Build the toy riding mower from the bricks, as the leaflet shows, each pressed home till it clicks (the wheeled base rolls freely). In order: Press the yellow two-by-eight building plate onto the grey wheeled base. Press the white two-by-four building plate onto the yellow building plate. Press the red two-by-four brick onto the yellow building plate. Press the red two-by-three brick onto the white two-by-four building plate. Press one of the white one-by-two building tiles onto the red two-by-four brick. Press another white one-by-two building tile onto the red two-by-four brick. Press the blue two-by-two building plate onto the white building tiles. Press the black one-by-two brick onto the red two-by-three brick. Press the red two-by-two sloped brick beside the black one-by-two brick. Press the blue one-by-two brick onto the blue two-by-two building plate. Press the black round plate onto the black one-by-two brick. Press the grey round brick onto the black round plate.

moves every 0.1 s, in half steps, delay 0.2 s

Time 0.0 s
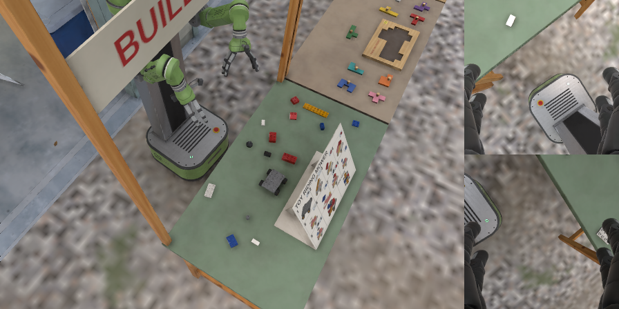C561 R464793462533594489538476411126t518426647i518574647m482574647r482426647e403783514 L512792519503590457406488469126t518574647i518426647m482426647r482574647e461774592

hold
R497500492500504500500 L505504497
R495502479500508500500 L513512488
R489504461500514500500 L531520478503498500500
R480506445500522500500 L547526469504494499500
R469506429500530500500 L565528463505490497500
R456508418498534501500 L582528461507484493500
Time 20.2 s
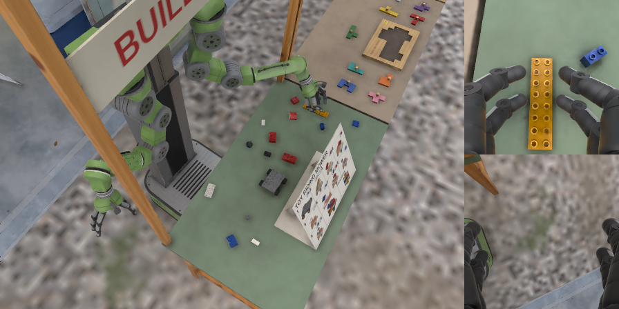C561 R391811350499594465427475437126t518426647i518574647m482574647r482426647e422801423 L609835501553579469450500414034t518525646i518475646m482475647r482525646e500784505

L500504500
L497502500t500499500
hold
hold
hold
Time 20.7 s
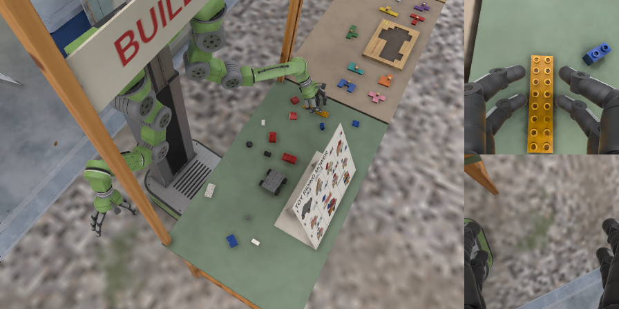C561 R391811350499594465427475437126t518426647i518574647m482574647r482426647e422801423 L609837501553579469449500414034t518525646i518475646m482475647r482525646e500784505

L500510500t500496500i500505500m500505500r500495500
L501518502
Lt500496500m500505500
Lt500496500i500505500m500505500r500495500
Lt500496500i500505500m500505500r500495500
Lt500496500i500505500m500505500r500499500
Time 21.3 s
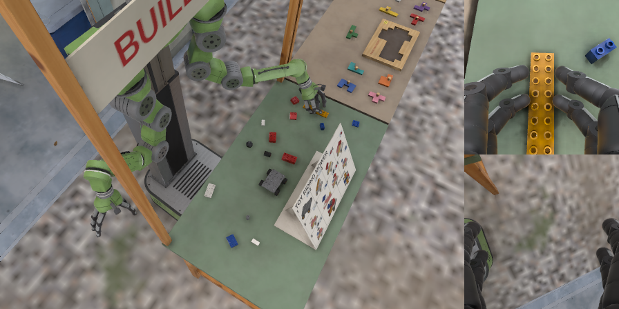C561 R391811350499594465427475437126t518426647i518574647m482574647r482426647e422801423 L609840501553579469449500414026t518521646i518479646m482480647r482521646e501785505

Lt500496500i500505500m500499500r500501500
Lt500496500i500505500m500499500
Lt500496500i500505500
Lt500496500i500505500
Lt500496500i500505500
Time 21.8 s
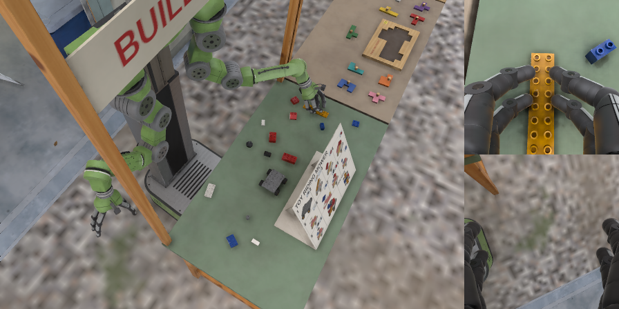C561 R391811350499594465427475437126t518426647i518574647m482574647r482426647e422801423 L609839501553579469450500414013t518514646i518486647m482482647r482520647e500785505

Lt500496500i500505500
L499502498t500496500i500505500
Lt500496500i500504500
L498498501t500496500i500503500
L498492501t500498498i500505497m500506498r500495498
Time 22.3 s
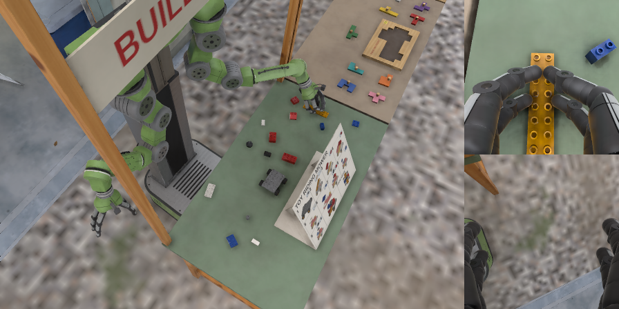C561 R391811350499594465427475437126t518426647i518574647m482574647r482426647e422801423 L609840501553579469450500414000t518508646i518493647m482482647r482520647e500785505

L500486500t500497498i500507497m500508498r500493498
L500482500
L498478501
L498476501t500497500i500501500m500501501r500499501
L500478500m500502502r500499502
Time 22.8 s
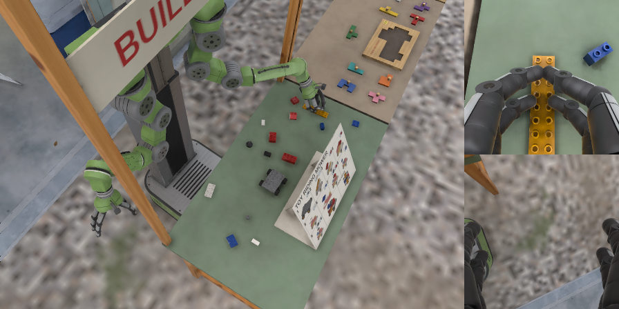C561 R391811350499594465427475437126t518426647i518574647m482574647r482426647e422801423 L609837501553579469450500414000t518507646i518495646m482488645r482514645e500784505

L500486500t500497500r500498501
L500492500t500497500m500504501r500497501
Lm500506500r500495500
hold
Lr500495500
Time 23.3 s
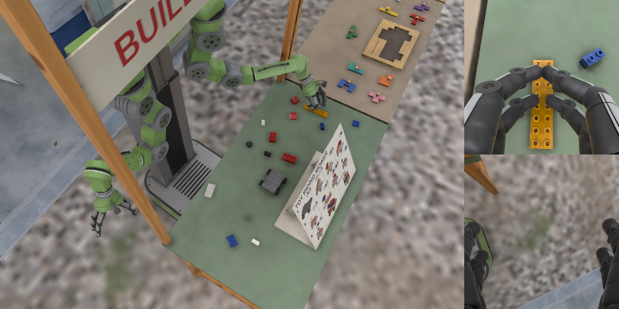C561 R391811350499594465427475437126t518426647i518574647m482574647r482426647e422801423 L609833501553579469450500414000t518506647i518493647m482490647r482512646e500783505

Lt500502499i500499499m500498499r500499500
L498498501t500508499i500493499m500492499r500505500
L498496501t500513499i500488499m500487499r500511499
L497496500t500516500i500484500m500483500r500516500
Lt500512500i500487500
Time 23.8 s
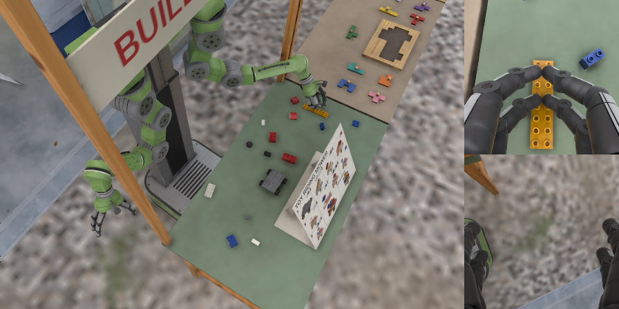C561 R391811350499594465427475437126t518426647i518574647m482574647r482426647e422801423 L609833501553579469449500414001t518509647i518491647m482492646r482509647e500783505

L497504500
L497510500
L497514500
L497514500
L498512501
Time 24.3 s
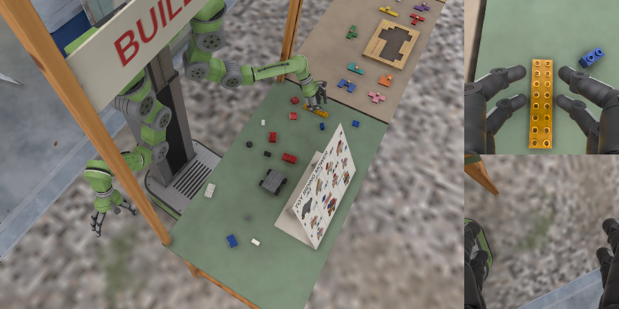C561 R391811350499594465427475437126t518426647i518574647m482574647r482426647e422801423 L609834501553579469450500414034t518525647i518475647m482476646r482525647e500783505

L498510501
L498506501
L500504500
hold
hold
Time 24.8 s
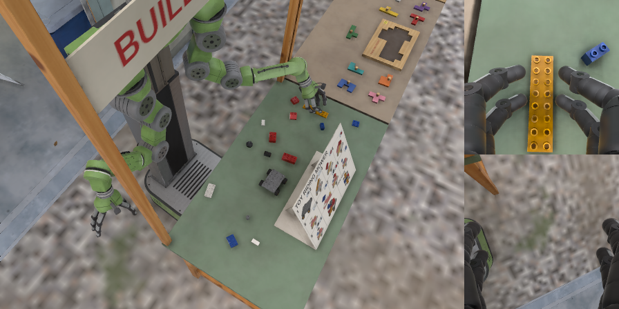C561 R391811350499594465427475437126t518426647i518574647m482574647r482426647e422801423 L608837501553579469449500414034t518525647i518475647m482475646r482525647e500784505

hold
L497508500t500495500i500505500m500505500r500494500
L496516501500502500500
L497512500t500495500i500505500
Lt500495500i500505500m500505500r500494500
Lt500495500i500505500m500505500r500494500
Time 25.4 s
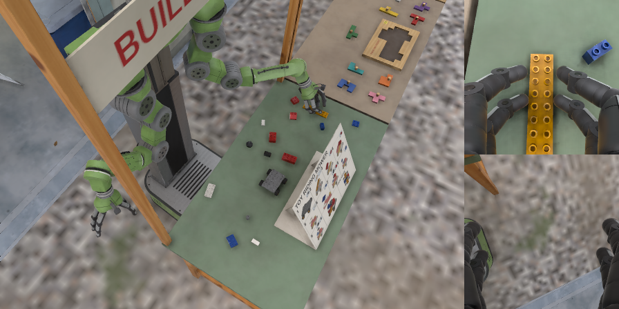C561 R391811350499594465427475437126t518426647i518574647m482574647r482426647e422801423 L608839501553579469449500414028t518522647i518478647m482478646r482521647e500785505

Lt500495500i500505500m500500501r500499500
L498500501t500495500i500505500m500499500
Lt500495500i500505500
Lt500495500i500505500
Lt500495500i500505500
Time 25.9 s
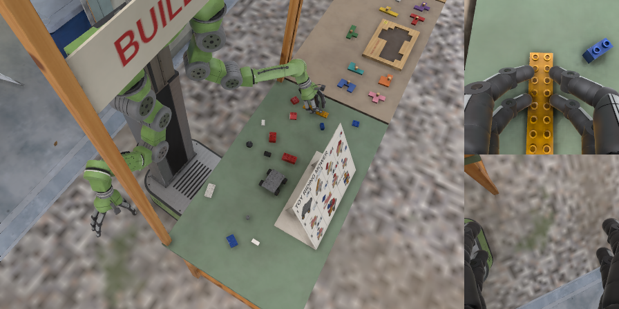C561 R391811350499594465427475437126t518426647i518574647m482574647r482426647e422801423 L608839500553579469449500414013t518514647i518485647m482481647r482518647e500785505

Lt500495500i500505500
Lt500495500i500505500
Lt500496500i500505500
Lt500498499i500504499m500505499r500495499
Lt500493497i500511495m500512497r500487496
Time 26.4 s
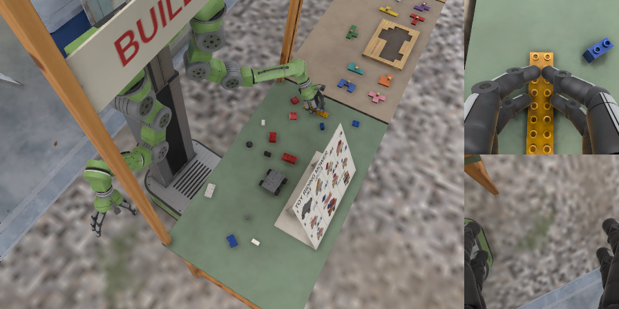C561 R391811350499594465427475437126t518426647i518574647m482574647r482426647e422801423 L608840500553579469449500414000t518506647i518492647m482481647r482518647e500785505

Lt500496498i500506497m500507498r500492498
hold
L498500501
hold
L498498501t500497499i500505498
hold
L500498500
L500496500t500497498
L500494500i500504498
L500492500t500498498
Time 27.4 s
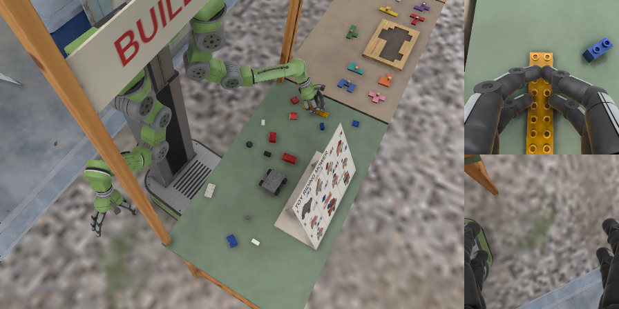C561 R391811350499594465427475437126t518426647i518574647m482574647r482426647e422801423 L608839501552579469449500414000t518505647i518493647m482482647r482516647e500785505

hold
hold
hold
L498494501
L498488501
L498482501
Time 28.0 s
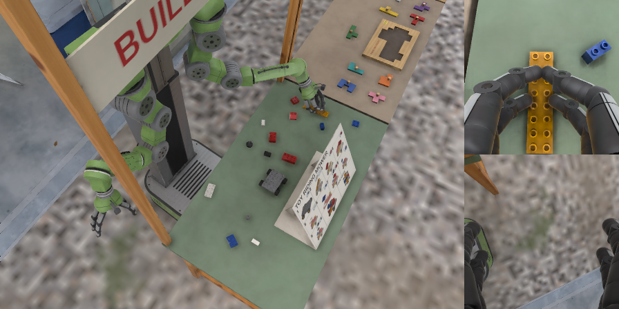C561 R391811350499594465427475437126t518426647i518574647m482574647r482426647e422801423 L608838500552579469449500414000t518506646i518493646m482482647r482516647e500785505

L498478501
L500480500
L500486500
hold
hold
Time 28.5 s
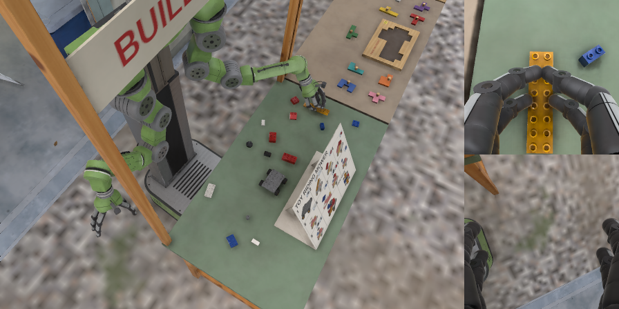C561 R391811350499594465427475437126t518426647i518574647m482574647r482426647e422801423 L608834501553579469449500414000t518506646i518493646m482482647r482516647e500783505

L498498501
hold
L498496501
L499486498
L498472494
L496454483i500503498
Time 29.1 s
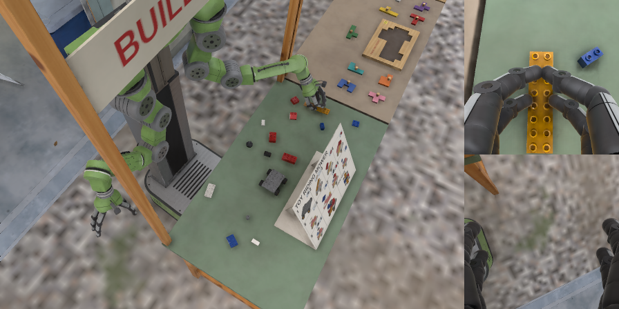C561 R391811350499594465427475437126t518426647i518574647m482574647r482426647e422801423 L608833501553579469449500414000t518506646i518493646m482482647r482516647e500783505

L494440467
L491434443t500498499
L488436422
L486446409500502500500
L483456404
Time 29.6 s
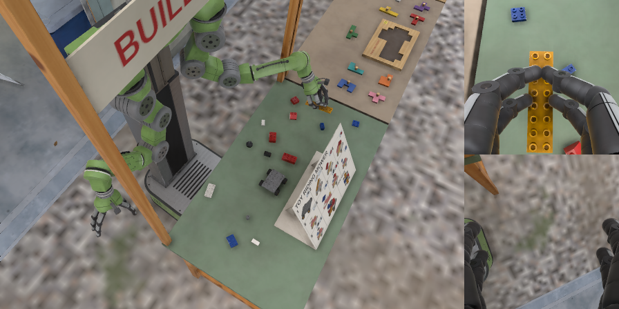C561 R391811350499594465427475437126t518426647i518574647m482574647r482426647e422801423 L607819491553579469449500414000t518506646i518493646m482482647r482516647e498780503

L481464401
L477470399497504500500
L471476398
L465482400
L459488401498502501500
